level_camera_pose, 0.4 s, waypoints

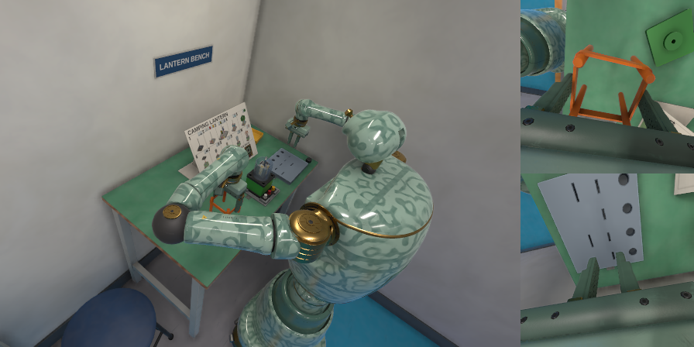R 329 778 1103, 0 100 0, -82 0 57, 26. L 27 742 625, 0 100 0, -82 0 57, 89. Base. Camera 923, 14 67 73, 98 -20 0
R582695526500600500418500557026 L507685406500600500418500557089 B500500500

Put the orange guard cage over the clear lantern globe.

L522668433500600500418500557087
